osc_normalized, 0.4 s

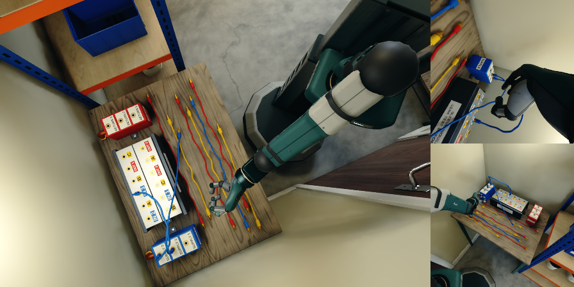R 602 -266 188, 38 -77 -51, 91 40 7, 11, tips 18 28 107, 18 66 108, 6 43 74. Base. Camera 522 -269 1032, -11 -6 -99, -42 91 -1

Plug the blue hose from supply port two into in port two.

[-0.230, -0.291, 0.061, 0.328, -0.021, -0.309, 0.77, 0.000, 0.000, 0.000, 0.000, 0.000, 0.000, 0.000, 0.000, 0.000, 0.000, 0.000, 0.000]
